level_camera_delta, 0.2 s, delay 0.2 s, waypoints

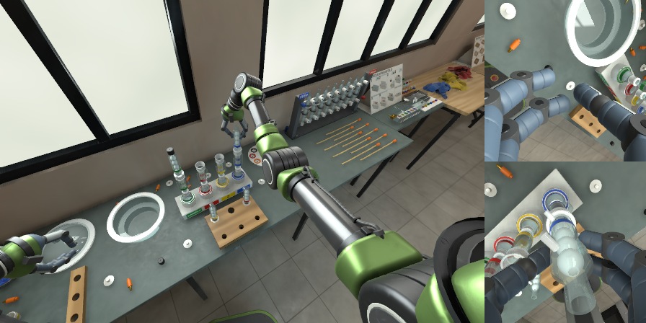R -25 568 676, 11 99 0, 99 -11 -7, 21, tips 0 -18 143, 12 20 146, -12 20 146. L -486 579 191, 9 91 40, 22 -41 89, 9, tips 0 16 145, 12 -17 147, -12 -2 144. Base. Camera 1691, 0 74 67, 100 0 0

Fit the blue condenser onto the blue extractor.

R500498500494500501486t500531484i500470487m500471488 L499501500500500500499t500500499i500500500m500500500
